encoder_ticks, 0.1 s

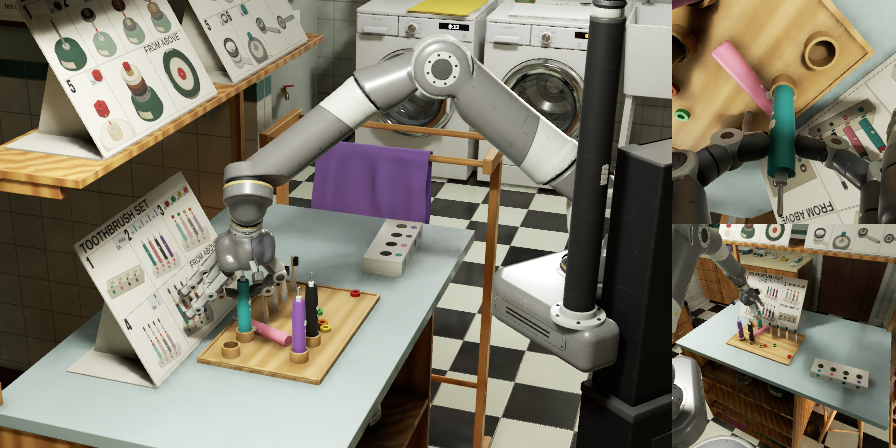R joints -49 43 11 86 -51 59 -12, 499 492 954, 33 -9 -94, 26 97 0, 19, tips 0 -24 157, 30 109 169, 0 19 159, -30 109 169. Torso joints 788. Camera -1173 1296 1867, 79 -48 -38, -52 -86 0
1494,2542,2172,3027,1466,2716,1917,19,0,-24,157,30,109,169,0,19,159,-30,109,169,788

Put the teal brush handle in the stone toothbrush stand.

1496,2529,2175,3023,1468,2732,1902,4,0,-16,153,30,109,170,0,6,153,-30,109,170,788
